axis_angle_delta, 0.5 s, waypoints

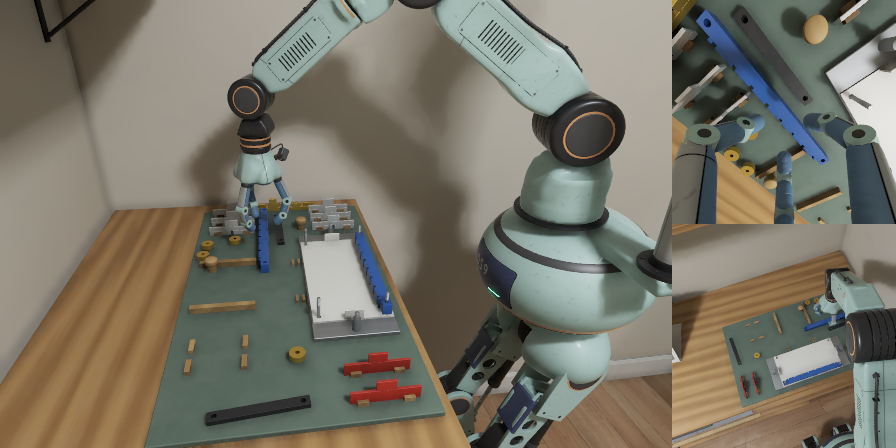R 549 -141 934, -1 0 -100, -39 92 0, 49, tips 0 -32 146, 28 16 147, -28 17 147. Base. Camera 524 690 1353, -14 -87 -47, -99 15 2

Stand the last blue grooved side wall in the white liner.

position: 1.1 -0.8 -2.1; rotation: -0.03 -0.08 1.00 7.0; gripper: 4.9; thumb: 0.0 -0.1 0.0; index: 0.0 0.0 0.0; middle: 0.0 0.0 0.0
